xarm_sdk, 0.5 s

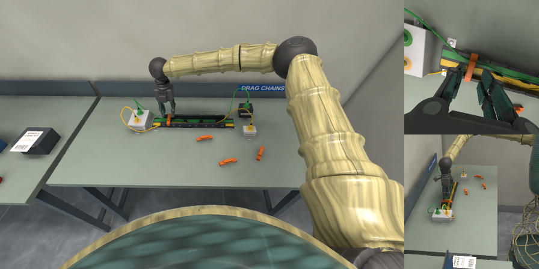R 790 72 88, 0 1 -100, -16 -99 -1, 36. Base. Head -8 50. Camera 127 -11 667, 64 -9 -76, -14 -99 0
arm.set_servo_cartesian([790.1, 72.0, 88.2, -179.7, 0.2, -9.1])
arm.set_gripper_position(276)
base.move(0.0, 0.0, 0.0)
head.move(-7.9, 49.6)

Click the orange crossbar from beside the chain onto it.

arm.set_servo_cartesian([739.7, 9.3, 111.0, -180.1, 0.5, -36.4])
head.move(-7.8, 49.6)
